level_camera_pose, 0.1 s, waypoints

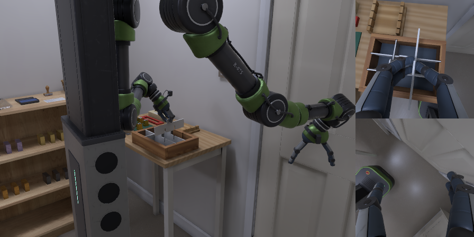R 510 522 1095, 6 99 15, 99 -4 -13, 126, tips 0 -75 146, 12 74 147, -12 74 147. L -42 485 1487, 34 85 41, 68 8 -73, 0, tips 0 7 144, 12 -8 146, -12 -8 146. Base. Camera 639, 0 31 95, 100 0 0
R628631524506599515599496487126t500500500i500500500m500500500 L489621622534585541568508427000t500500500i500500500m500500500 B500500500

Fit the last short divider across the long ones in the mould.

L490626622533585541569508428001t500482490i500516492m500516492
